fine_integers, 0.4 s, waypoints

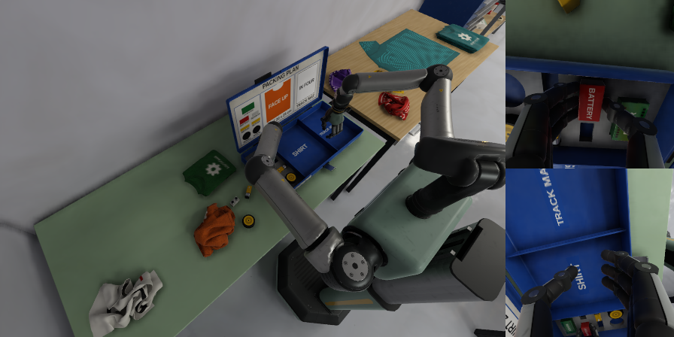R 509 -338 150, -1 0 -100, -99 13 1, 34, tips 0 -27 145, 23 25 147, 0 25 147, -23 25 147. L 599 23 36, 0 0 -100, 100 3 0, 30, tips 0 25 145, 23 -22 147, 0 -22 147, -23 -22 146. Base. Camera 170 489 1053, 39 -35 -85, -64 -77 3
50942,-33850,14990,20605,-23577,-77,3392,0,-2681,14494,2303,2514,14673,0,2481,14653,-2303,2473,14669,59891,2298,3637,21917,22477,63,2960,0,2510,14477,2303,-2178,14657,0,-2219,14652,-2303,-2234,14624,0,0,0

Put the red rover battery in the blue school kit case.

50986,-33822,14984,20607,-23581,-83,3361,0,-2631,14506,2303,2501,14668,0,2418,14647,-2303,2411,14664,59948,2286,3479,21914,22436,41,1501,0,1540,14201,2303,-1604,14482,0,-1645,14547,-2303,-1667,14449,-11,-51,-1
